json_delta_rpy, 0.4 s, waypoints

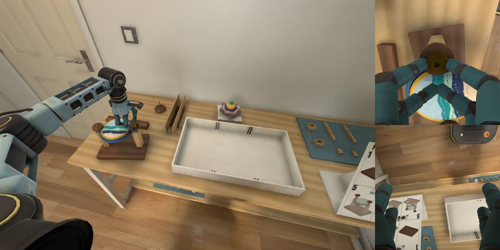R 308 -360 370, 0 0 -100, 0 100 0, 112, tips 19 -66 131, 19 66 131, -19 66 131, -19 -66 131. L 505 444 178, -1 0 -100, -98 -18 0, 20, tips 19 17 131, 19 -19 131, -19 -6 126, -19 6 127. Base. Head 20 46. Camera 129 28 680, 65 24 -72, 34 -94 0

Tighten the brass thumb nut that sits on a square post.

{"right": {"position": {"x": -0.5, "y": 0.1, "z": 0.2}, "rotation": {"roll": 0.0, "pitch": -0.1, "yaw": 0.0}}, "left": {"position": {"x": 0.0, "y": -0.2, "z": 0.4}, "grip": 0.36, "thumb": {"thumb_x": 0.1, "thumb_y": 11.4, "thumb_z": 0.3}, "index": {"index_x": 0.0, "index_y": -11.0, "index_z": 0.2}, "middle": {"middle_x": 0.0, "middle_y": -15.7, "middle_z": 3.4}, "ring": {"ring_x": 0.0, "ring_y": 15.7, "ring_z": 3.4}}, "base": {"forward": 0.0, "left": -0.1, "turn_left": 0.0}, "head": {"pan": -0.1, "tilt": 0.0}}
